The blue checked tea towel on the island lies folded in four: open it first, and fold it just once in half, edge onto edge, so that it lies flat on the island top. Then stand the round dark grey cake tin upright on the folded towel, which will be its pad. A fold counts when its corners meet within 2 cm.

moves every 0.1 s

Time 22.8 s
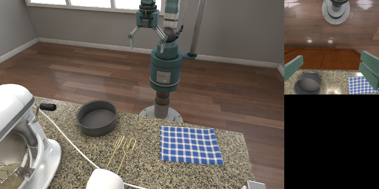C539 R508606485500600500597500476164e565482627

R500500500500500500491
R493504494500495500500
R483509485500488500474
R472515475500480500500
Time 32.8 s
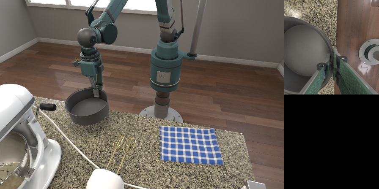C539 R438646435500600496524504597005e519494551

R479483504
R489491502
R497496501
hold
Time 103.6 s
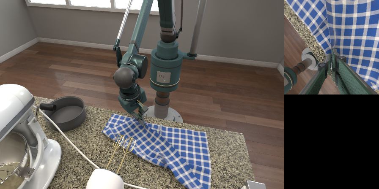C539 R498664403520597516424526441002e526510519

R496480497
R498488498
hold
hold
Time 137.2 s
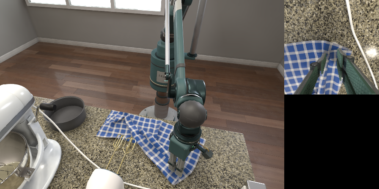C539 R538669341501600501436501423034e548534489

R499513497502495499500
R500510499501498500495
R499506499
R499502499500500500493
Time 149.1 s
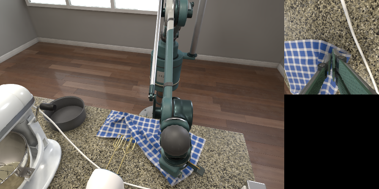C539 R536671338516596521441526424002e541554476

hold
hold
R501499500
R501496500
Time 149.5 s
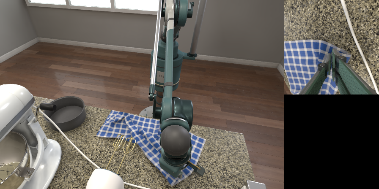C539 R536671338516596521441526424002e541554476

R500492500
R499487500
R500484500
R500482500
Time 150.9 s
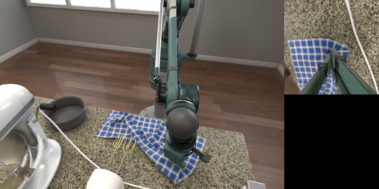C539 R539659342513598516441520422002e544541484

R517487528491499507500
R520487530491498507500
R521491530490498508500
R523495531488498509500
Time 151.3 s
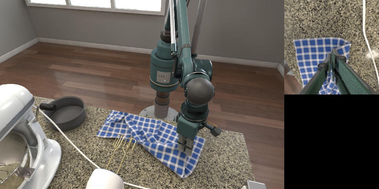C539 R547654355502600500441501419002e551519503

R526501532487498510500
R528505533487498510500
R530510531487498510500
R532513528487498510500
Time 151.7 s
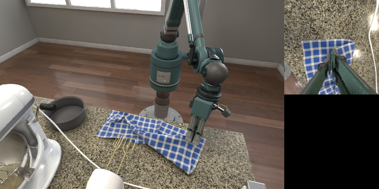C539 R559656369487597478446474420002e560504522

R531514523488498509500
R530513519489498508500
R527512515492499506500
R524510511494499505500
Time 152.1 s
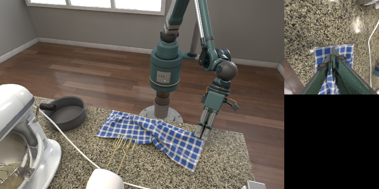C539 R572662378475588460453453426002e569500529

R514506506497499502500
hold
hold
hold
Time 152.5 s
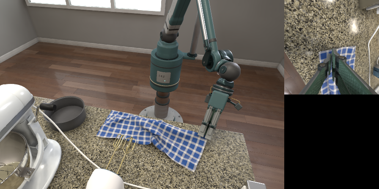C539 R576663379474587458454450426002e571500530

hold
hold
R507501498
R513502496
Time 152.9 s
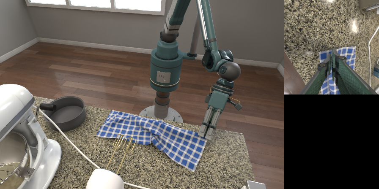C539 R577663379474587458454450426002e571500529

R516503495
R515503495
R516503495
R514502495
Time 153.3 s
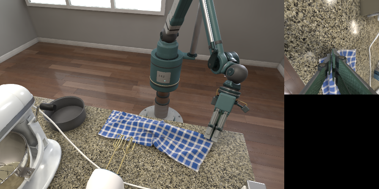C539 R584665377474587458454450426002e574502527

R508501497
hold
hold
hold
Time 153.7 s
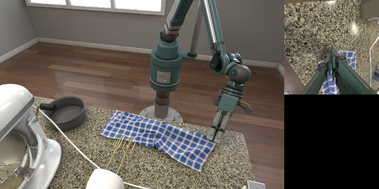C539 R586665376474587458454450426002e575503526

hold
R495506508500497500500
R489512516500494501500
R487513519499493500500
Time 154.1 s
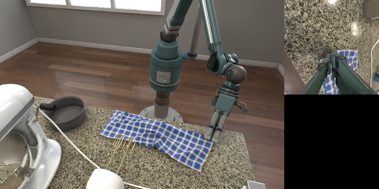C539 R584668379475586456458450425002e574502527

R489511516500493500500
R493507509
hold
R500500500
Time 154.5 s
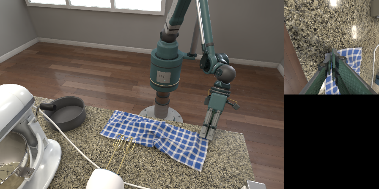C539 R580671384479586454463449422002e572501529

R500499500501500500500
hold
hold
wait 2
R500499500
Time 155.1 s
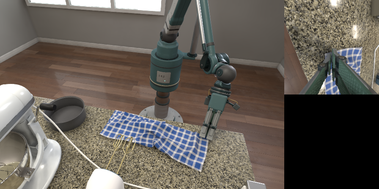C539 R580671384479587455463450422002e572501529

R500498500500500500524
R500498500
hold
hold
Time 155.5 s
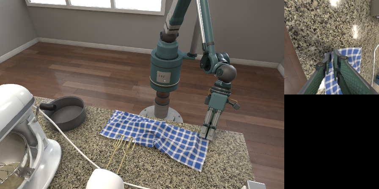C539 R580670384479587455462450422020e572501529

hold
hold
R501498501
R504490509
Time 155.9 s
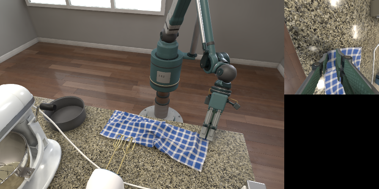C539 R581669384479587455462450422026e572500530

R507480518
R505475521503496499500
R499476519508492498500
R489479515515486497500
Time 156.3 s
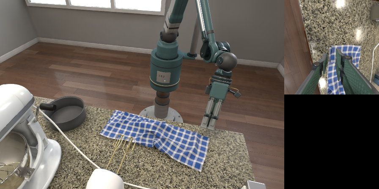C539 R582659393484591461469458415026e569494541

R483483511520481496500
R478486508523479495500
R476487509523478496505
R469489509520477497500
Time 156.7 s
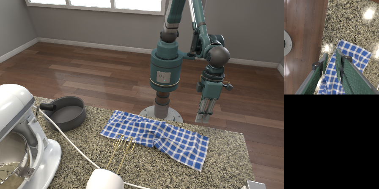C539 R572652398498599489498489401026e562494540

R462491510515477498518
R451496510509475499500
R442500511503474500530
R437502512501473501500
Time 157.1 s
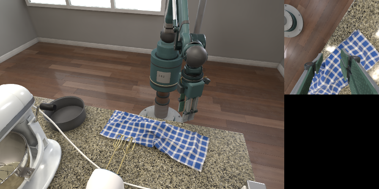C539 R550651403502600500536499407056e554495538

R438503513500473502512
R438504511500474502500
R437503513500474502513
R437504512500473502500
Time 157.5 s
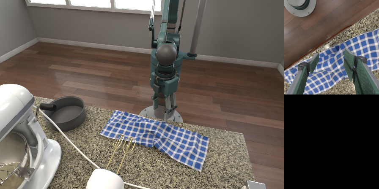C539 R523652408502600499570498429081e545494540

R438503512500473502513
R438503511501473503500
R439505512501475503507
R442513511500480502500
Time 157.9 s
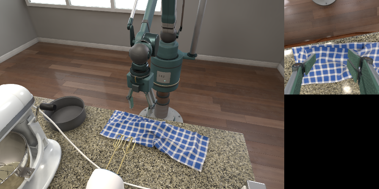C539 R496654413502600500592498461100e536495541

R448521510500486502500
R461524508500493503500
R474521506
R487513502
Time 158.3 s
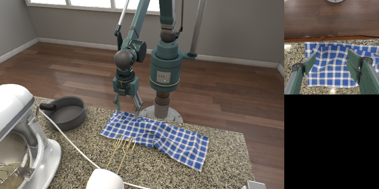C539 R481663417501600499595498470100e529498537

hold
hold
R500500500
hold
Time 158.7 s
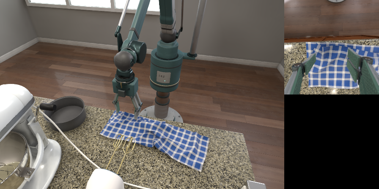C539 R481664417500600500595500470100e528499536

hold
hold
R501500500
hold
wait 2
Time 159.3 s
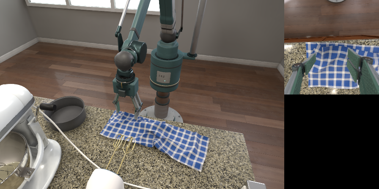C539 R481664417500600500595500470100e529498536

R497504505500505500477
R495509510500510500460
R494511510500510500500
R495510508501509500500
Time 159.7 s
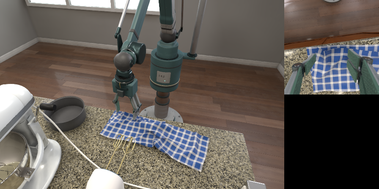C539 R479667420500600499591500459095e528499536

R497509505
R499509502
R500510500500500500500
R500509500500500500506
